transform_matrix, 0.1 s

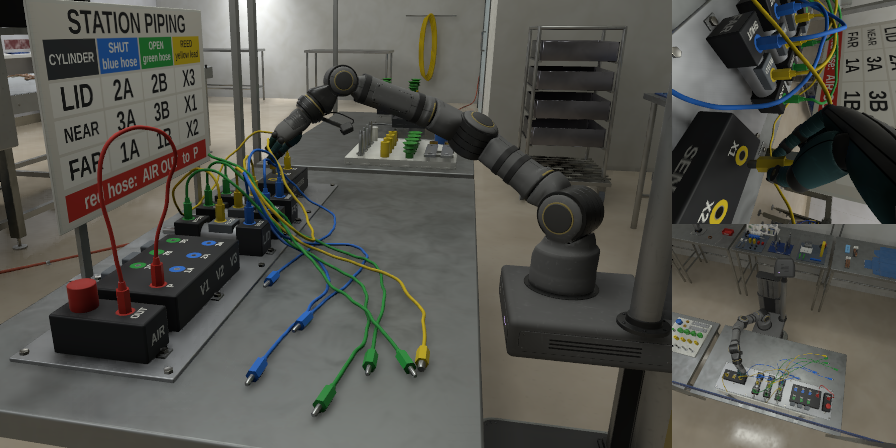R 675 32 95, 53 -24 -82, 41 91 0, 2, tips 9 29 105, 14 49 105, 5 38 53. Base. Camera 295 1216 357, 19 -93 -31, -98 -20 0
matrix: -0.743 0.413 0.526 0.675 0.340 0.911 -0.236 0.032 -0.576 0.004 -0.817 0.095; gripper: 0.002; thumb: 0.009 0.029 0.105; index: 0.014 0.049 0.105; middle: 0.005 0.038 0.053
base: 0.000 0.000 0.000

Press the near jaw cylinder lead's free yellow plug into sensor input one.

matrix: -0.735 0.413 0.538 0.674 0.372 0.909 -0.190 0.033 -0.567 0.061 -0.821 0.095; gripper: 0.000; thumb: 0.013 0.041 0.101; index: 0.015 0.039 0.101
